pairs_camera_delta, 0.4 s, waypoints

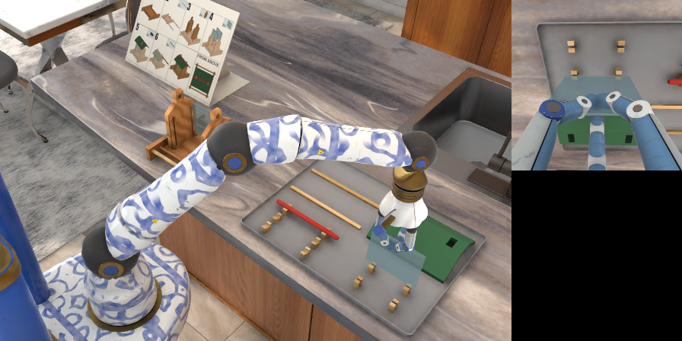R 292 155 1162, 2 75 66, -30 -62 72, 0, tips 0 -6 145, 6 3 145, -8 5 146. Base. Camera 1941, 0 -74 -67

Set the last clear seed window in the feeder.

position x=+0 y=-2 z=-2 rotation rx=+0.0 ry=-0.1 rz=+0.1 grip=+26 thumb thumb_x=+0 thumb_y=+22 thumb_z=-15 index index_x=-27 index_y=-15 index_z=-24 middle middle_x=+29 middle_y=-18 middle_z=-24 | base forward=+0 left=+0 turn_left=+0.0
